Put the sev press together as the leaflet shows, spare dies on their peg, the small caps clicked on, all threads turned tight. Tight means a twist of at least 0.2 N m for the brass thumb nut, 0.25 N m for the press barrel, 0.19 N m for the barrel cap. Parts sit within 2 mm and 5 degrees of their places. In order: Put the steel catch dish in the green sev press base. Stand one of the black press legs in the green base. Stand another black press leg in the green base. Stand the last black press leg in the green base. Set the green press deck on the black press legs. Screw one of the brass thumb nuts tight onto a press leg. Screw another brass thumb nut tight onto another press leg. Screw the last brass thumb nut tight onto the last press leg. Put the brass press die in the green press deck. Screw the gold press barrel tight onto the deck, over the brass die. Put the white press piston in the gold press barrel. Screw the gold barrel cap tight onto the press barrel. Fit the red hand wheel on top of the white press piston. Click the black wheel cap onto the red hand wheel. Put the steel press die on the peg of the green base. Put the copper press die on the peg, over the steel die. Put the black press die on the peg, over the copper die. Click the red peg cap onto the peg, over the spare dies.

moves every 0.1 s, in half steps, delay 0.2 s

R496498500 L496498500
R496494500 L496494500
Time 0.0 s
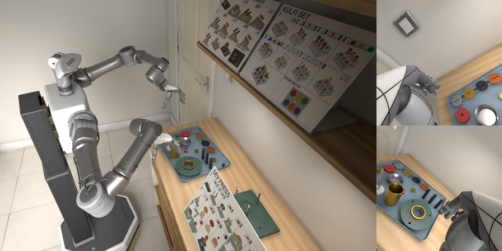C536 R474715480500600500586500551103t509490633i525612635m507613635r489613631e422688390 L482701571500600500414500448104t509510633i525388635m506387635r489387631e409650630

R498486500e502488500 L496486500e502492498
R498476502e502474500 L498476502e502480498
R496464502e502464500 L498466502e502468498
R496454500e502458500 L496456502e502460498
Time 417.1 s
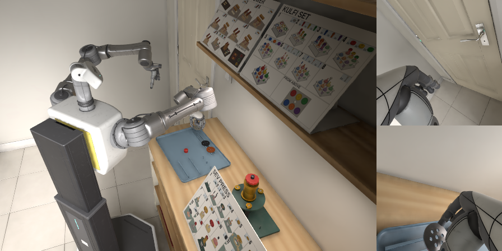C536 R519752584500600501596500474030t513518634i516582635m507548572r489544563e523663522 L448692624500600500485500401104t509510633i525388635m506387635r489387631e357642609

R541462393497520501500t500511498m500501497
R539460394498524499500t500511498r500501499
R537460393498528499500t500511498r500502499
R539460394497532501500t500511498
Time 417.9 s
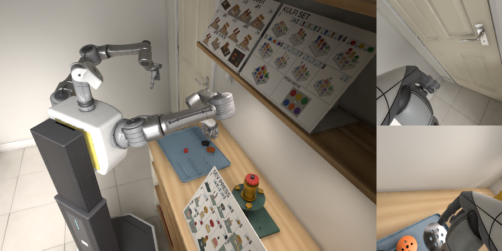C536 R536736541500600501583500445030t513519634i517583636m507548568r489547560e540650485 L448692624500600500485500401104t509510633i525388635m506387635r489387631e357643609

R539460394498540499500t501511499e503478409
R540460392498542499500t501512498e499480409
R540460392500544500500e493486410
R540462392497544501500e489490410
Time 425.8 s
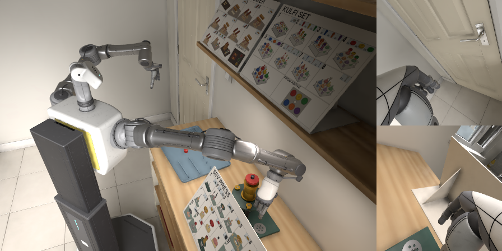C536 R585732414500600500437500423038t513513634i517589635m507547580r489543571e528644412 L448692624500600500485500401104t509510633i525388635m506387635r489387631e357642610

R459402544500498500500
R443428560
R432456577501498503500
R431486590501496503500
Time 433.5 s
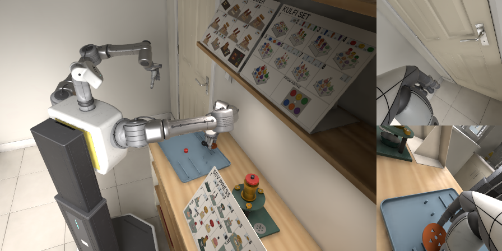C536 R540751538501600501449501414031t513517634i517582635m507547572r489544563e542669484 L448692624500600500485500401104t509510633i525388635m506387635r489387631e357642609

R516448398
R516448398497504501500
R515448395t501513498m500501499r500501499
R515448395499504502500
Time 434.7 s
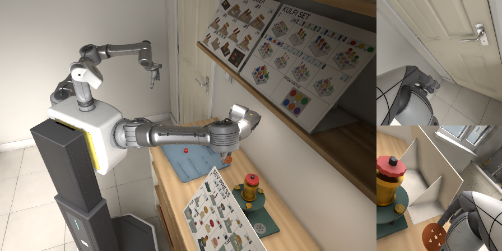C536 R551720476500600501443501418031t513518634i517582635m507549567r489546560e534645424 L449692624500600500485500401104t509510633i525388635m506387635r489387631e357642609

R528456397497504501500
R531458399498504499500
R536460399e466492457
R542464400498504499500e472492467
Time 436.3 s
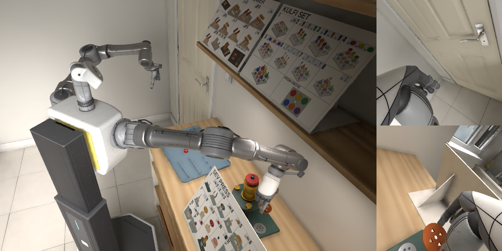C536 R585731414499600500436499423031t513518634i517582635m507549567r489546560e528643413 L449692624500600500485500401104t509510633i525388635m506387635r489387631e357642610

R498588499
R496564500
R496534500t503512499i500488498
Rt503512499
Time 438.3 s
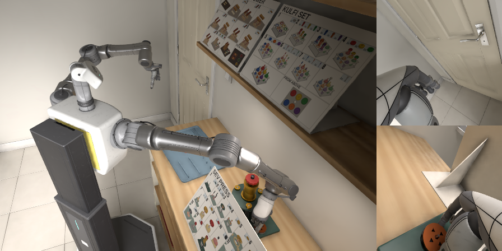C536 R585763413500600500436500423031t513518634i515582635m507549567r489546560e536658422 L448692624500600500485500401104t509510633i525388635m506387635r489387631e357642610

hold
Rt500499500i500500499
Rt500499500i500501500
Rt500497500i500503500
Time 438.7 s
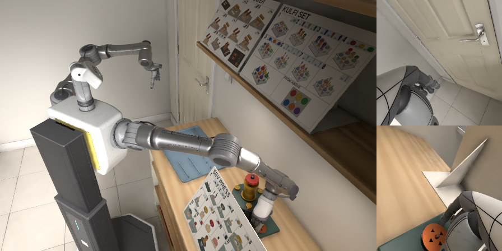C536 R585763413500600500436500423034t513516634i515584635m507549567r489546560e536658422 L449692624500600500485500401104t509510633i525388635m506387635r489387631e357642610

Rm500499505r500498504
Rt500499500i501502500m500498508r500497507
Rm500498508r500497507
Rm500500506r500499506
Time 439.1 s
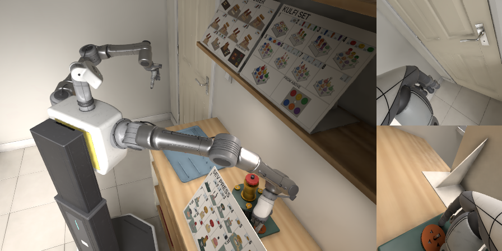C536 R585763413500600500436500423037t513514634i515587635m507549568r489546561e536658422 L449692624500600500485500401104t509510633i525388635m506387635r489387631e357642610

R496492500m500500505r500500505
R497486501
R498478499
R496480498m500500501
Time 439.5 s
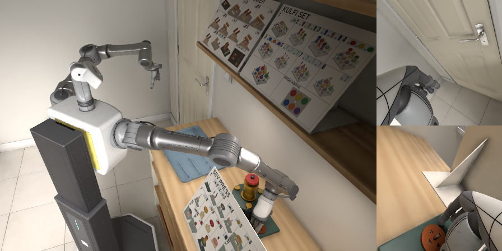C536 R585763413500600500436500423036t513514634i516587635m507547578r489543569e536658422 L449692624500600500485500401104t509510633i525388635m506387635r489387631e357642610

R496486498
hold
hold
hold
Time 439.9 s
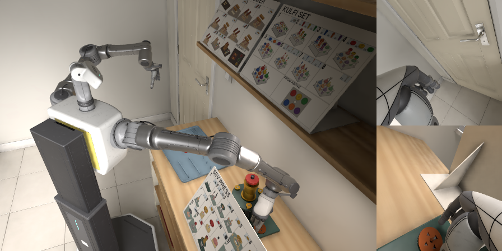C536 R585760413500600500436500423036t513514634i516587635m507547580r489543571e535656421 L448692624500600500485500401104t509510633i525388635m506387635r489387631e357642610

R497474501t500499500i500501500
R496444500
R496412500
R496396500t500499500
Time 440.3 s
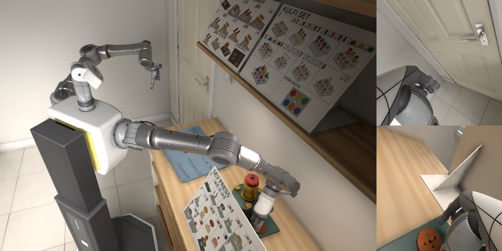C536 R586757413500600500436500423037t513514634i516588635m507547580r489543571e535655421 L449692624500600500485500401104t509510633i525388635m506387635r489387631e357642610

R495388502
R491386504
R486386509
R478388516499498502500e470472471
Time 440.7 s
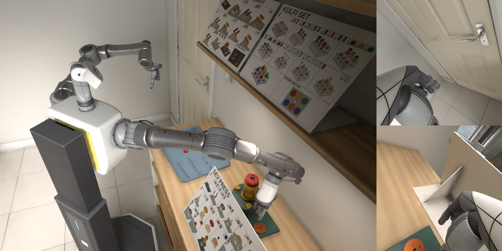C536 R585736414501600500436501423038t512513634i516588635m507547580r489543571e529645415 L448692624500600500485500401104t509510633i525388635m506387635r489387631e357642610

R467394523
R457402534500498500500
R441422548500498500500
R427446561
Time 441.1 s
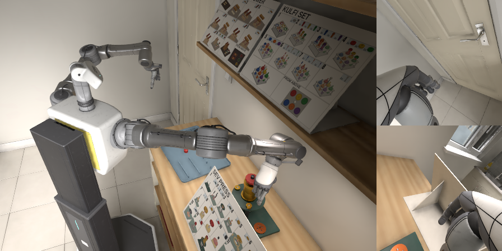C536 R580714417501600500437500422038t512513634i516588635m507547580r489543571e522637408 L448692624500600500485500401104t509510633i525388635m506387635r489387631e357642610

R423478577499496502500
R427500586
R436516595501496503500
R445522600
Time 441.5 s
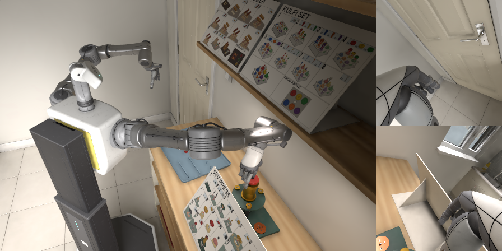C536 R566705431502600499439501421038t512513634i516588635m507547580r489543571e516633403 L448692624500600500485500401104t509510633i525388635m506387635r489387631e357642610

R451528601502496501500
R456530603
R460532605502496501500
R464532606
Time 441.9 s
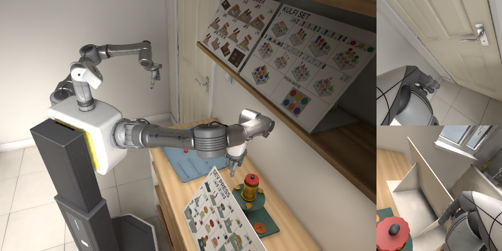C536 R556710451503600499441501419038t512513634i516588635m507547580r489543571e521635407 L449692624500600500485500401104t509510633i525388635m506387635r489387631e357642610

R466534606502496501500
R469534606502496501500
R469536604502496501500
R471536605501496498500e543542589
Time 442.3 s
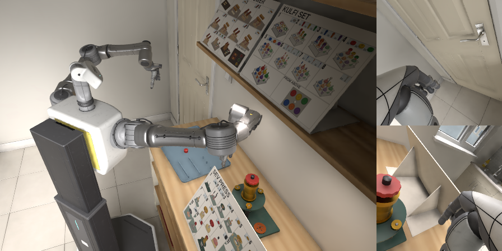C536 R549717472502600499443501418038t512513634i516588635m507547580r489543571e531643419 L449692624500600500485500401104t509510633i525388635m506387635r489387631e357642610

R473536606501496498500
R475534607
R475536602503496499500
R475536602
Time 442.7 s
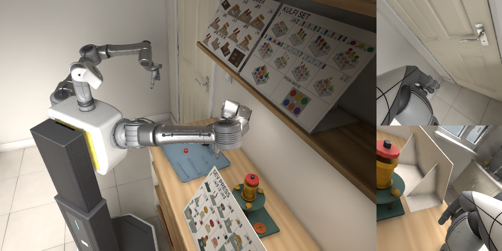C536 R544725494503600499445500416038t512513634i516588635m507547580r489543571e540651437 L449692624500600500485500401104t509510633i525388635m506387635r489387631e357642609

R477536603501496498500
R477536603501496498500
R477536603
R476536605503498499500e492530609
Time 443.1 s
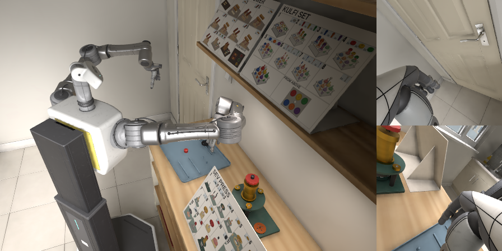C536 R540732516503600499447501415038t512513634i516588635m507547580r489543571e544661457 L449692624500600500485500401104t509510633i525388635m506387635r489387631e357642609

R477536603503496499500e484520611
R478534604e478524613
R478538604502498496500
R478540601502498496500
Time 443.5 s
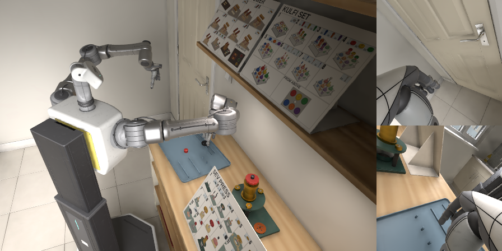C536 R536741538503600499449501414038t512513634i516588635m507547580r489543571e543667479 L449693624500600500485500401104t509510633i525388635m506387635r489387631e357642609

R478552592
R483558579
R489562551
R496556520
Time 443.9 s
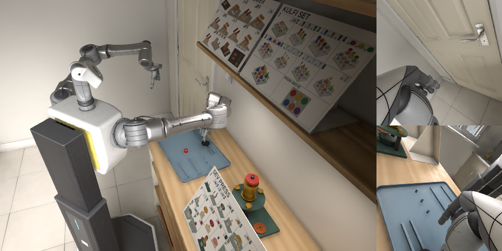C536 R532750558504600499450501413038t512513634i516588635m507547580r489543571e536675501 L448692624500600500485500401104t509510633i525388635m506387635r489387631e357642609

R499534502
hold
hold
hold
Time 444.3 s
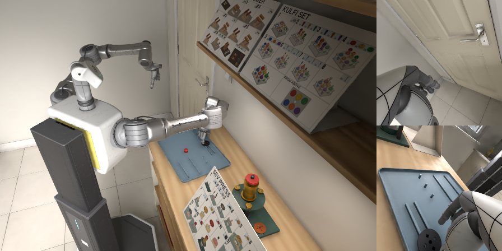C536 R531760563504600499450501413038t512513634i516588635m507547580r489543571e531682509 L448692624500600500485500401104t509510633i525388635m506387635r489387631e357642609

hold
hold
hold
R497498496
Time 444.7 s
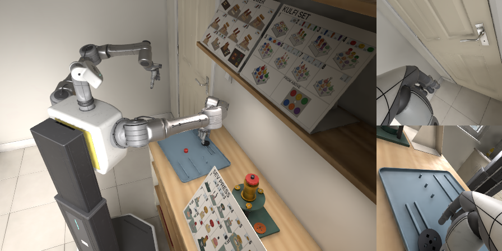C536 R531760563504600500450502413038t512513634i516588635m507547580r489543571e531682509 L448692624500600500485500401104t509510633i525388635m506387635r489387631e357642609

hold
hold
hold
R496516498500502504500
R496534500500504509500
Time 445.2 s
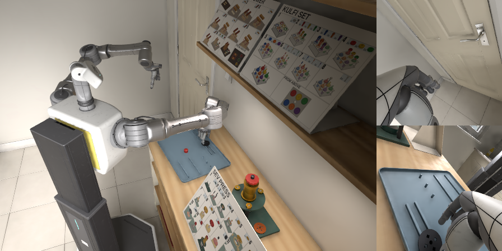C536 R531760563504600500450502413038t512513634i516588635m507547580r489543571e531682508 L448692624500600500485500401104t509510633i525388635m506387635r489387631e357642609

R496540498
R496530498
R496516498502500501500
hold
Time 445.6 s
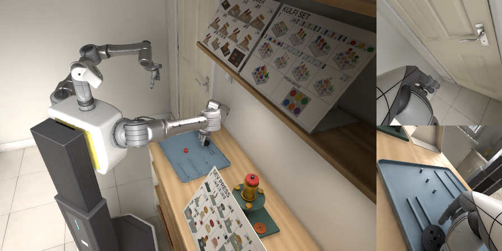C536 R531766563500600499449499414038t512513634i516588635m507547580r489543571e530687510 L449692624500600500485500401104t509510633i525388635m506387635r489387631e357642609

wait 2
Ri500498500
Rt501503500i500495500
hold
Ri500495500
Ri500495500
Ri500495500
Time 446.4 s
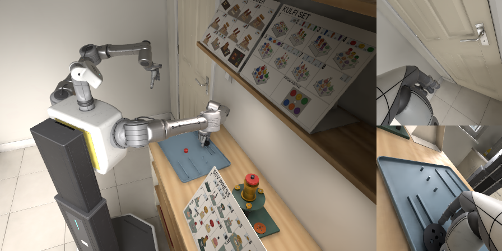C536 R530767563500600500448500414036t513514634i516586635m507547580r489543571e529688510 L448692624500600500485500401104t509510633i525388635m506387635r489387631e357642609

Ri500495500
Rt500503500i500495500
Ri500495500
Rt501503500
R498502499501500498500t500501500i501497500
Rt500506499i501493499m500500498r500500499
Rt500510499i501489498m500500496r500500497
Rt500511499i501488498
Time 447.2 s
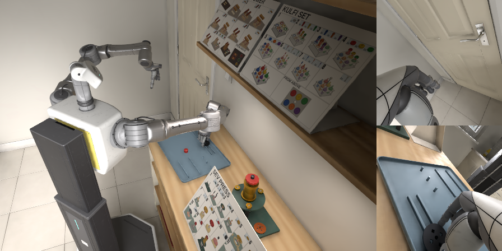C536 R530767563500600500449499414033t513515634i516583636m507547580r489543571e529688510 L448692624500600500485500401104t509510633i525388635m506387635r489387631e357642609

R499498497t500511499i501487498m500500497r500500497
R499474497t501511499m500500497r500500497
R499448493t500511499m500500497r500500497
R504426468t501512499m500500497r500500497
